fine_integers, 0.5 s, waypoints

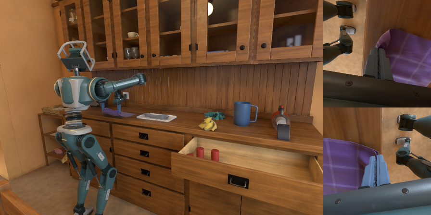R 328 -122 257, 1 0 -100, -98 -19 -1, 2. L 348 118 257, 0 0 -100, 100 -8 0, 2. Base. Camera -851 -1266 599, 85 50 -20, 50 -87 -3
32840,-12218,25733,-24257,19911,-120,214,34794,11796,25730,-23045,-21344,4,192,0,0,0

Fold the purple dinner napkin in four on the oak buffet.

36205,-12706,25747,-23763,20485,-113,315,38557,11372,25714,-23238,-21193,-6,307,5,-4,-1
